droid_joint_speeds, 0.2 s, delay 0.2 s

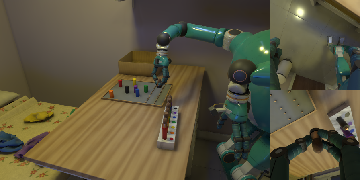R joints 103 71 -71 109 96 -73 -70, 512 -149 937, 14 23 -96, -67 74 8, 9, tips 0 -13 144, 12 13 146, -12 13 146. L joints 112 109 -87 125 -75 83 -51, 375 378 955, 0 0 -100, 0 -100 0, 126, tips 0 75 145, 12 -74 147, -12 -74 147. Torso joints 419. Camera 706 899 1411, -5 -90 -44, -100 8 -4

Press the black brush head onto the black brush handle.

[0.17, -0.31, 0.00, 0.05, 0.09, -0.05, 0.08, 1.00, 0.000, 0.000, 0.000, 0.000, 0.000, 0.000, 0.000, 0.000, 0.000, 0.00, 0.00, 0.00, 0.00, 0.00, 0.01, 0.01, 0.00, 0.000, 0.000, 0.000, 0.000, 0.000, 0.000, 0.000, 0.000, 0.000, 0.000]
